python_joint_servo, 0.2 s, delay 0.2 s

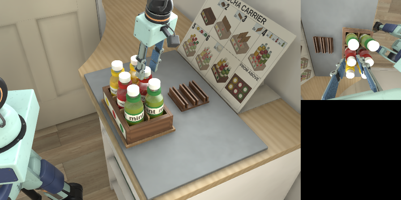R joints -48 21 -41 105 25 67 48, 435 156 200, -12 15 -98, -78 -62 0, 43. Torso joints 400. Base. Camera 355 -557 738, 9 73 -68, 99 -12 0
arm.servo_j([-0.836, 0.372, -0.715, 1.824, 0.443, 1.177, 0.843])
arm.gripper.move(0.043)
torso.move(0.400)
base.move(0.000, 0.000, 0.000)

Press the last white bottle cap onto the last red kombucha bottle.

arm.servo_j([-0.869, 0.269, -0.697, 1.801, 0.320, 1.248, 0.743])
arm.gripper.move(0.083)
